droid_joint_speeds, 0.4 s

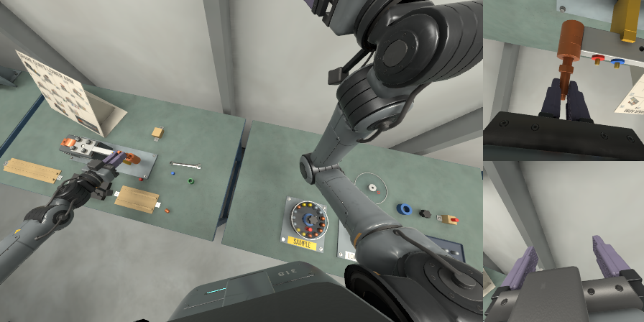R joints 44 5 -5 136 8 -97 -1, 538 -240 669, 99 0 -14, 0 -100 0, 94. L joints 35 81 -73 96 6 9 73, 547 438 190, 79 -39 -47, 44 90 0, 15. Torso joints 581. Base. Camera 211 -11 825, 30 -7 -95, -21 -98 0

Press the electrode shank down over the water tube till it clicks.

[0.00, 0.00, 0.00, 0.00, 0.00, 0.00, 0.00, 0.00, -0.02, -0.05, -0.01, -0.05, 0.03, 0.01, -0.02, 1.00, 0.000, 0.000, 0.000, 0.000]
